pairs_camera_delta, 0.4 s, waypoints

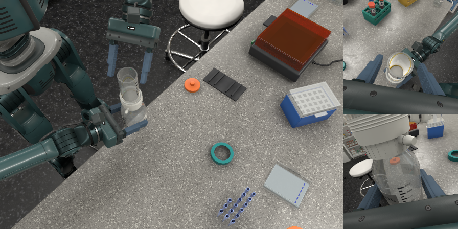R -104 -2 860, 79 -35 50, 57 72 -39, 68. L -105 -94 701, -19 95 25, -97 -23 13, 70. Base. Camera 1743, 2 -50 -87

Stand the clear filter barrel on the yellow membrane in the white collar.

R: position x=+0 y=-1 z=-1 grip=-10 | L: position x=+60 y=-15 z=-11 rotation rx=-0.4 ry=-4.2 rz=-8.1 grip=+19
